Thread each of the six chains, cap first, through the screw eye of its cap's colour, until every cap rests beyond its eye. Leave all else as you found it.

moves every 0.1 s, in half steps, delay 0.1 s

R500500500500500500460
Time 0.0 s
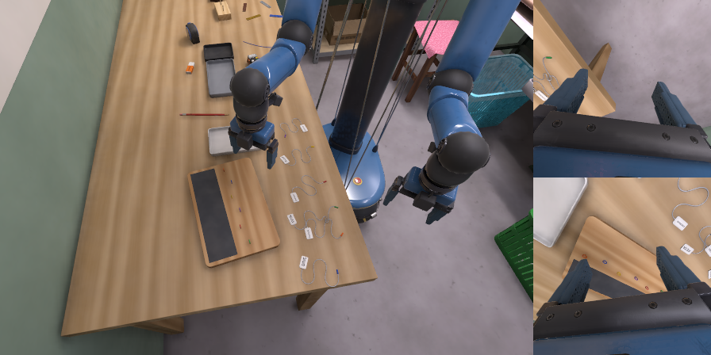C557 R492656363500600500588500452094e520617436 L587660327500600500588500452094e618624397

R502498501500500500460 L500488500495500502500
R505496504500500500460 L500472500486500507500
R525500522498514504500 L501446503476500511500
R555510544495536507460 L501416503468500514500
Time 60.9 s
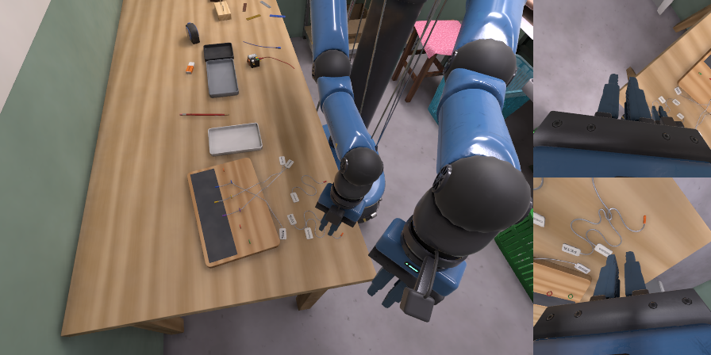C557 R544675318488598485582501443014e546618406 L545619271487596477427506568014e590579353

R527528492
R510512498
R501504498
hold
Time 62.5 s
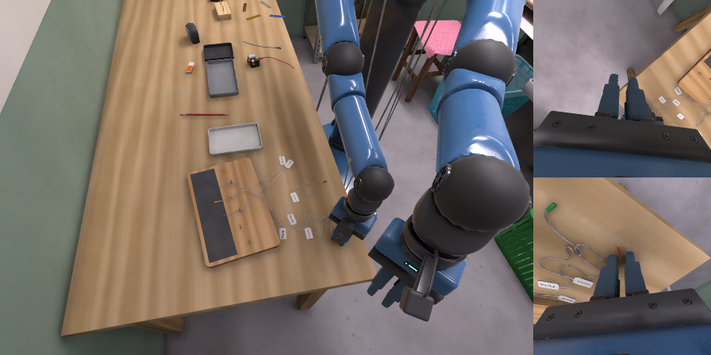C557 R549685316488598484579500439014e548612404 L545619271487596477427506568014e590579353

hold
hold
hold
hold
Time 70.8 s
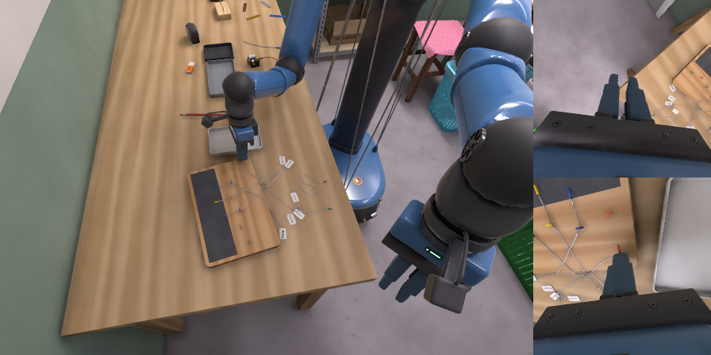C557 R480676379498598481469517593000e518653451 L545606271486596476427507568014e590570353

R480514491509500495500
R493512471511500496500 L500500500
R500510465509500495500
R499508471506500496500
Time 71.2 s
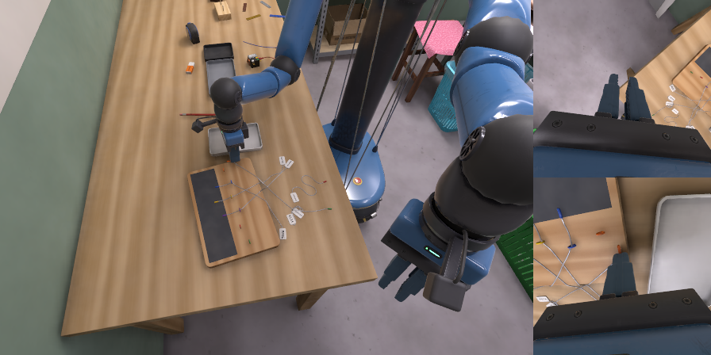C557 R477679376502599488469512594000e514650445 L544606271486596476427507568014e590570353

R497504481
R496502489
R493500495
R491500496
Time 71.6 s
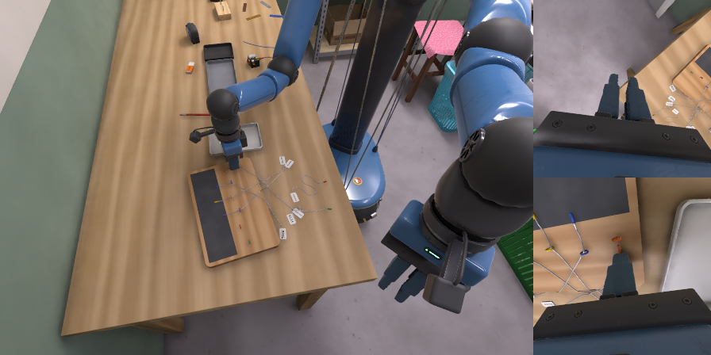C557 R476681372503599490469510595000e513648442 L544606271486596476427507568014e590570353

R488500497
R488498497
R488498497
R488498497
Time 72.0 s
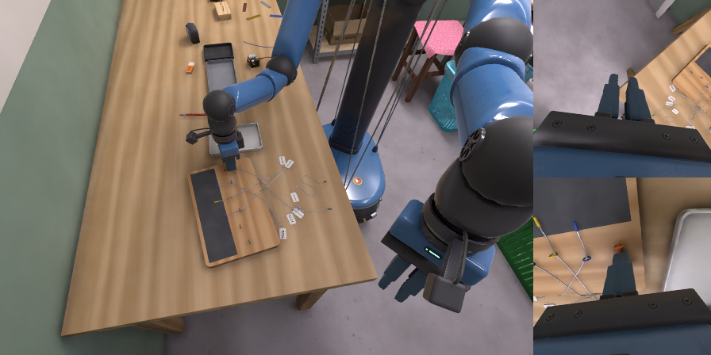C557 R473681371503599490469511595000e512647441 L544606271486596476427507568014e590570353

R492498499
R496498498500500500518
R498498499
hold
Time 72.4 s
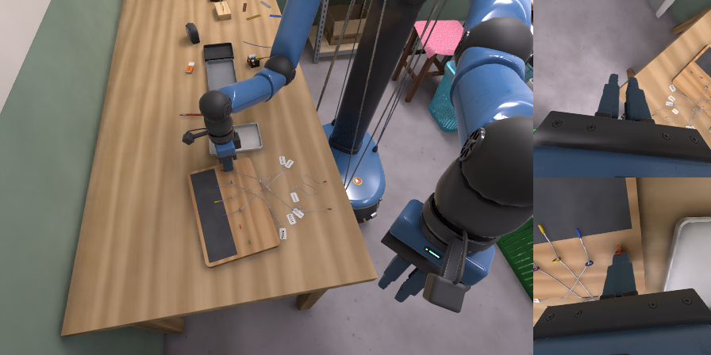C557 R472680371503599490469511595000e511646441 L544606271486596476427507568014e590570353

hold
R500500500
R500498500
hold
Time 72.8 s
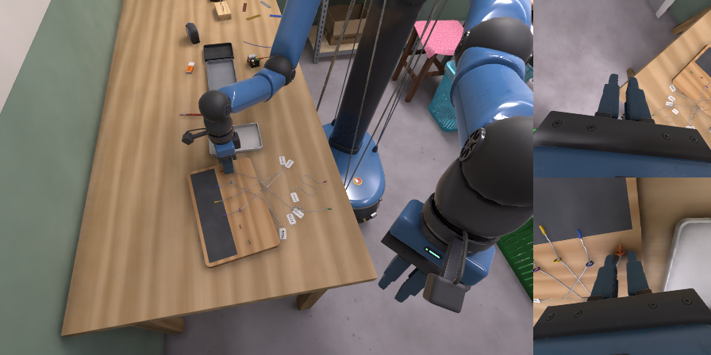C557 R472680371503599490469511595018e511646441 L544606271486596476427507568014e590570353

hold
hold
R490498498501500503500
R479500493504500506500
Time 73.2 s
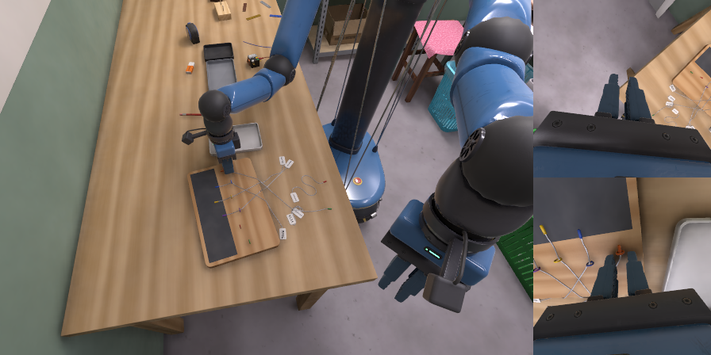C557 R471680370503599490469510595018e510645440 L544606271486596476427507568014e590570353

R474502491504500506500
R474504491504500506500
R479506493502500505500
R485504495500500504500
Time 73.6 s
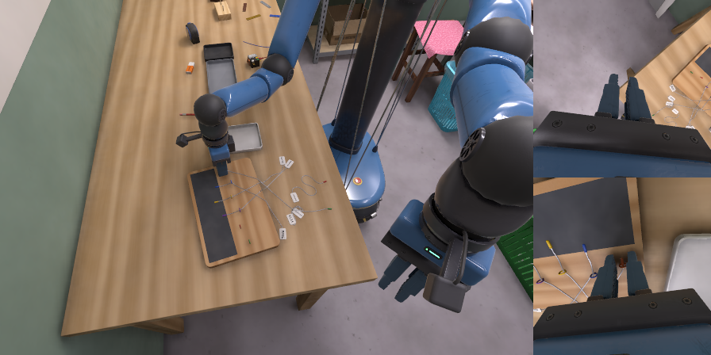C557 R466681368499600493469506595018e508643437 L544606271486596476427507568014e590570353

R492502499501500503500
hold
hold
R500498500499500502482
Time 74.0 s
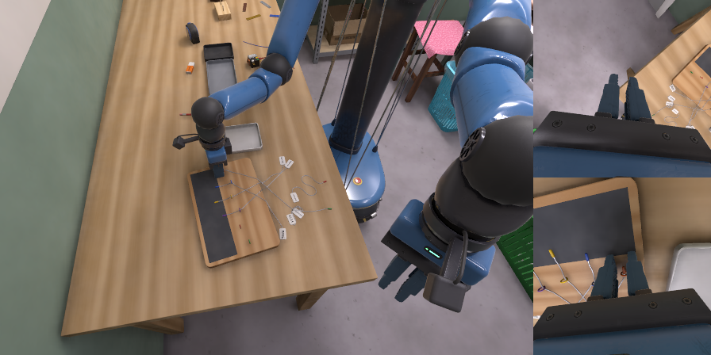C557 R464681368497600494469505595018e508642437 L545606271486596476427507568014e590570353

hold
R502500501
hold
hold
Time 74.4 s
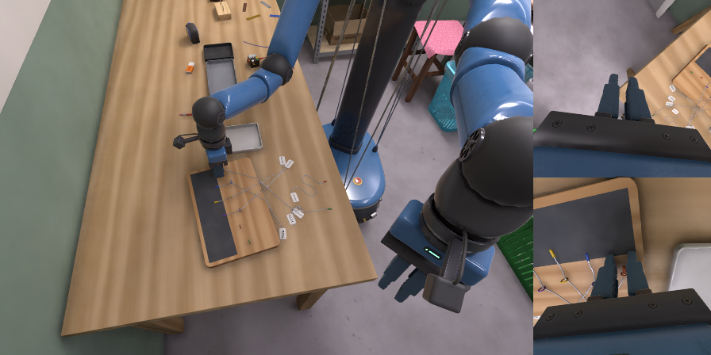C557 R464681368496600493469505595008e508643437 L544606271486596476427507568014e590570353

hold
hold
hold
R496498498
R490496498
